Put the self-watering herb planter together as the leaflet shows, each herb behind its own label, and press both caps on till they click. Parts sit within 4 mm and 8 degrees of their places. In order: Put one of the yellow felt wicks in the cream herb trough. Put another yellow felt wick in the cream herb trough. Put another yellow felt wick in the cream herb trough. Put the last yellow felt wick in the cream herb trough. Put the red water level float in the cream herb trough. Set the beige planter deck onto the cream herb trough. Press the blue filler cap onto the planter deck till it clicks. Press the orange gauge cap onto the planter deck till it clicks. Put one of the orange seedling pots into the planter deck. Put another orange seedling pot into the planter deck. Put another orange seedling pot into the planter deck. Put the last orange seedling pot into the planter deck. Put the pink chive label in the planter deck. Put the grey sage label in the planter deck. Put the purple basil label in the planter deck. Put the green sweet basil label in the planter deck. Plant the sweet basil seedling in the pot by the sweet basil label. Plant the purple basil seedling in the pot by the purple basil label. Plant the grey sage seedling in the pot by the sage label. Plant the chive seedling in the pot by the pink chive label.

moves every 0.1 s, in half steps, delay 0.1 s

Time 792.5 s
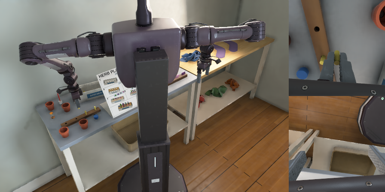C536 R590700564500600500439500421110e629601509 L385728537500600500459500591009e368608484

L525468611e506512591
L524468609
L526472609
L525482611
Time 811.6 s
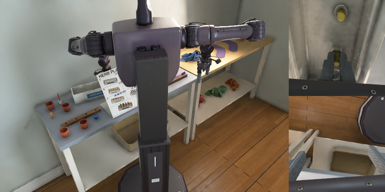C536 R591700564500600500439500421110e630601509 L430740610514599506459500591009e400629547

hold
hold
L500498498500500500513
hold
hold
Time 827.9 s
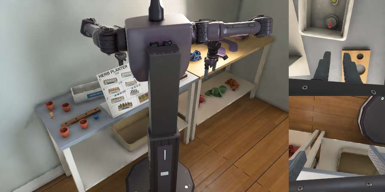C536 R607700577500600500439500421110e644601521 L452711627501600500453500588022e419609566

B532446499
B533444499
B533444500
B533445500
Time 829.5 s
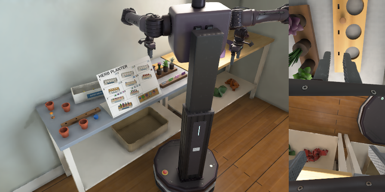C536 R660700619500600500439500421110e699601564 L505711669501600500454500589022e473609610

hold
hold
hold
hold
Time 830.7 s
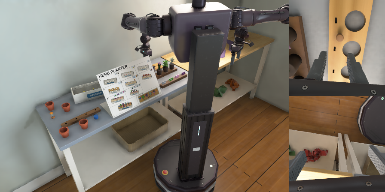C536 R660700620500600500439500421110e699601564 L496726667500600499447501585036e472616609

L482532492
L493516496
hold
hold
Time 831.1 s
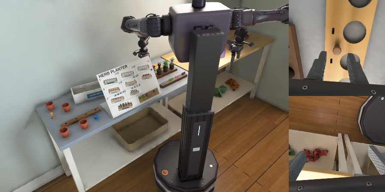C536 R660700620500600500439500421110e699601564 L492732666501600500446500584036e472621607

hold
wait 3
L498498499
hold
hold
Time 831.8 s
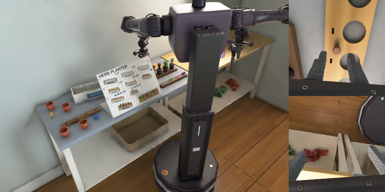C536 R660700620500600500439500421110e699601564 L492732666500600500446500584036e472621607

hold
L499516496500498500500
L501532496
L501540496
L499538496500500502500
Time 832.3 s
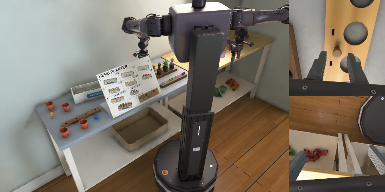C536 R660700620500600500439500421110e699601564 L492736666500600500445500583036e473623608

L500528498
L500514498
L497506497
hold
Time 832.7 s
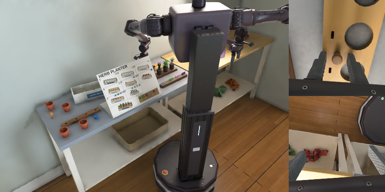C536 R660700620500600500439500421110e699601564 L492742666500600500445500583036e477627608

hold
hold
L500498498500500500464
hold
hold
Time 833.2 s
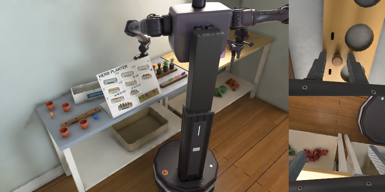C536 R660700620500600500439500421110e699601564 L492743666499600500445500583036e477627608

hold
hold
hold
hold
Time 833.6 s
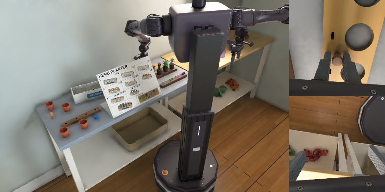C536 R660700620500600500439500421110e699601564 L492743666499600500445500584018e477627608

hold
hold
hold
L497480497
L494456493e479468497
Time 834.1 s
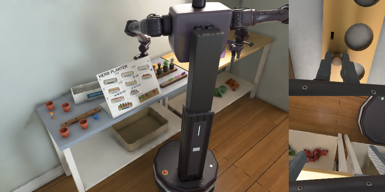C536 R660700620500600500439500421110e699601564 L492742666499600500445500584017e477627608

L482432484e458452488
L470418470e442446473
L452412456500502500500e433440461
L436418442500504498500e427446444
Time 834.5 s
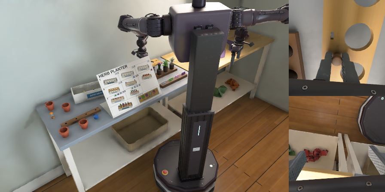C536 R660700620500600500439500421110e699601564 L488727662499600500445499584017e467618605

L421442429500504498500
L410468419500506500500
L405480414498506500500
L405484414500506500500
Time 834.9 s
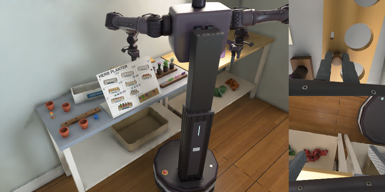C536 R660700620500600500439500421110e699601564 L470716646500600500449500586017e450608588

L407488414500506500500
L407492414500506500500
L407494416500506500500
L407496416500504500500
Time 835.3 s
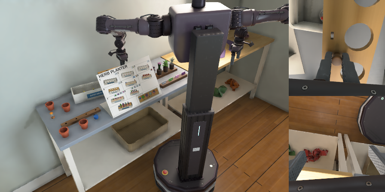C536 R660700620500600500439500421110e699601565 L449714628500600500453500588017e440606567

L407496416500504500500
L407496416500506500500
L407496414500506500500
L412496417500504502500
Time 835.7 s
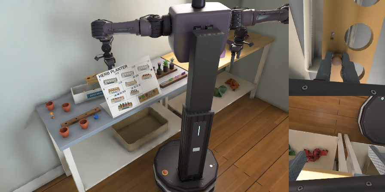C536 R660700620500600500439500421110e699601565 L428714609501600500457500590017e437606548

L420496427499504502500
L433496438
L452502454500502500500
L470508470
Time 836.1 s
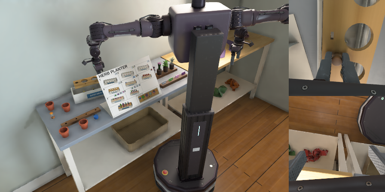C536 R660700620500600500439500421110e699601565 L411714594500600500460500591017e438606537

L486506485500500502500
hold
hold
L501496498
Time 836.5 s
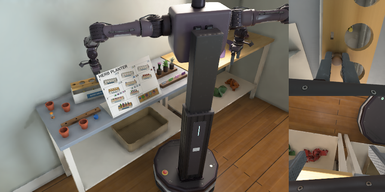C536 R660700620500600500439500421110e699601565 L408715592500600500460500592017e438606536

hold
L503500497
L505506497500502500500
L505508497500502502500
L503508497
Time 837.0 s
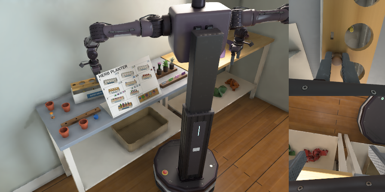C536 R660700620500600500439500421110e699601565 L408716591500600500461500592017e438606536

L503508497
L501508498
L501508498
L501508498
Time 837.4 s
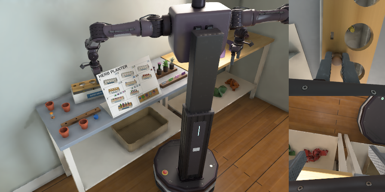C536 R660700620500600500439500421110e699601565 L408719591499600500461500592017e438606537

L502508500
L502506500
L501506498
L501508498
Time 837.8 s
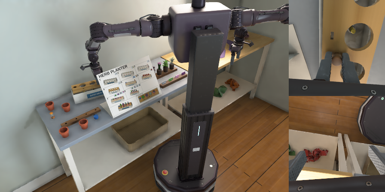C536 R660700620500600500439500421110e699601565 L408721591500600500461500592017e438607539

L501508498
L501508498
L501512498
L501498498
